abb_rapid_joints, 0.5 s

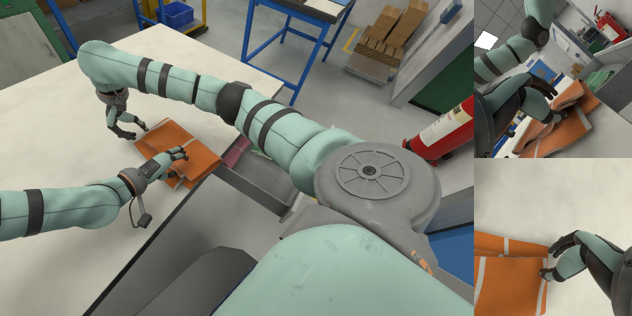R joints 73 31 -46 69 104 -118 23, 569 -138 846, -28 -47 -84, 41 73 -55, 34, tips 13 16 104, 18 63 105, 3 63 105. L joints 99 24 -113 100 113 35 -41, 410 -168 842, 12 -61 -79, -15 77 -62, 35, tips 13 -15 105, 17 -63 106, 3 -63 106. Torso joints 199. Base. Head -43 49. Camera 143 -54 1306, 34 -45 -83, -67 -73 12
T_ROB_R: MoveAbsJ [72.7,31.1,-45.6,69.1,103.7,-117.8,22.9], vmax, fine, tool0;
T_ROB_R: g_MoveTo 34.3;
T_ROB_R: Set_thumb [12.5,15.8,104.4];
T_ROB_R: Set_index [17.9,62.6,105.0];
T_ROB_R: Set_middle [3.2,62.7,104.9];
T_ROB_L: MoveAbsJ [98.7,24.5,-113.5,100.4,113.2,35.4,-40.7], vmax, fine, tool0;
T_ROB_L: g_MoveTo 34.9;
T_ROB_L: Set_thumb [12.9,-15.3,104.5];
T_ROB_L: Set_index [17.4,-62.7,105.8];
T_ROB_L: Set_middle [3.1,-63.0,105.7];
Set_torso [198.6];
Set_base [0.0,0.0,0.0];
Set_head [-43.0,48.8];

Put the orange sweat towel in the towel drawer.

T_ROB_R: MoveAbsJ [74.7,27.9,-45.9,64.2,102.0,-116.6,21.2], vmax, fine, tool0;
T_ROB_R: g_MoveTo 34.2;
T_ROB_R: Set_thumb [12.5,15.9,104.4];
T_ROB_R: Set_index [17.9,63.2,105.1];
T_ROB_R: Set_middle [3.3,62.7,104.9];
T_ROB_L: MoveAbsJ [98.2,28.0,-114.3,104.3,111.6,36.4,-41.9], vmax, fine, tool0;
T_ROB_L: g_MoveTo 35.3;
T_ROB_L: Set_thumb [12.8,-15.5,104.5];
T_ROB_L: Set_index [17.4,-63.0,105.9];
T_ROB_L: Set_middle [3.5,-62.8,105.6];
Set_base [0.1,0.2,0.0];
Set_head [-42.9,48.8];
